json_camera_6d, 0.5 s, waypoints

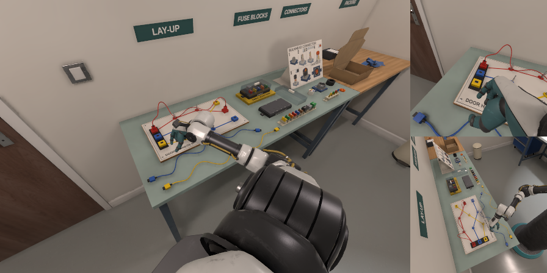R -145 43 781, -37 82 44, -52 -57 63, 24, tips 15 19 124, 15 73 125, 7 43 74, -10 40 66, -22 39 60. Base. Head -52 45. Camera 680, 0 -70 -72
{"arm": {"position": [-0.145, 0.043, 0.781], "rotation": [-0.767, -0.008, -0.641, -0.522, -0.573, 0.632], "gripper": 0.024, "thumb": [0.015, 0.019, 0.124], "index": [0.015, 0.073, 0.125], "middle": [0.007, 0.043, 0.074], "ring": [-0.010, 0.040, 0.066], "little": [-0.022, 0.039, 0.060]}, "base": [0.000, 0.000, 0.000], "head": [-0.908, 0.793]}

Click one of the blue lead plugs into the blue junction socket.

{"arm": {"position": [-0.182, 0.148, 0.735], "rotation": [-0.661, -0.244, -0.709, -0.439, -0.640, 0.630], "gripper": 0.024, "thumb": [0.015, 0.020, 0.125], "index": [0.015, 0.074, 0.125], "middle": [0.006, 0.043, 0.074], "ring": [-0.010, 0.040, 0.065], "little": [-0.021, 0.039, 0.060]}, "base": [0.000, 0.000, 0.000], "head": [-0.905, 0.793]}
